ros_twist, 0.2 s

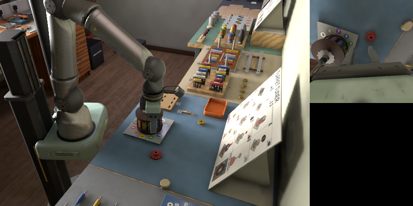R 388 -143 111, 0 1 -100, 4 -100 -1, 38. Base. Camera 433 -862 703, -5 82 -57, 100 5 -1

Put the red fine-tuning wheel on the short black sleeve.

twist: {linear: {x: 0.025, y: -0.124, z: -0.173}, angular: {x: 0.00, y: 0.00, z: 0.00}}
gripper: {position: 0.038}
cmd_vel: {linear: {x: 0.000, y: 0.000}, angular: {z: 0.00}}
